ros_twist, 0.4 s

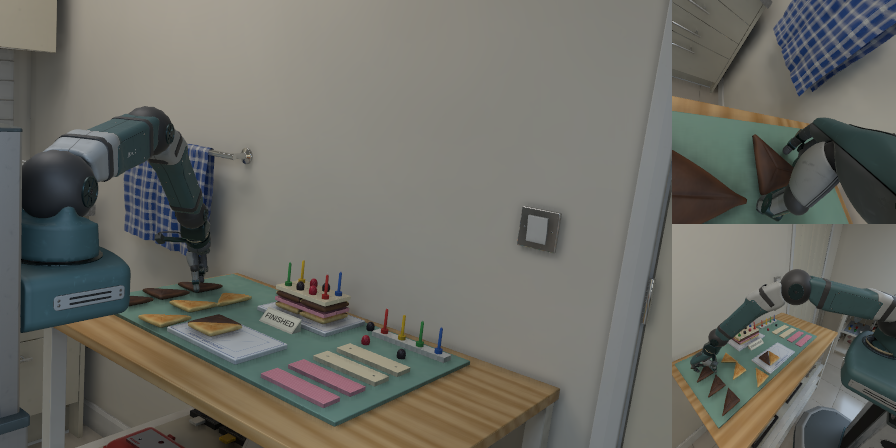R 675 403 35, 8 -9 -99, 74 67 0, 45, tips 15 6 124, 15 87 125, 6 44 74. Base. Camera -469 -996 572, 76 63 -19, 65 -75 10

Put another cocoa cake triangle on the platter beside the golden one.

twist: {linear: {x: 0.001, y: 0.000, z: -0.023}, angular: {x: 0.00, y: 0.00, z: 0.00}}
gripper: {position: 0.045}
thumb: {thumb_x: 0.000, thumb_y: 0.000, thumb_z: 0.000}
index: {index_x: 0.000, index_y: 0.000, index_z: 0.000}
middle: {middle_x: 0.000, middle_y: 0.000, middle_z: 0.000}
cmd_vel: {linear: {x: 0.000, y: 0.000}, angular: {z: 0.000}}
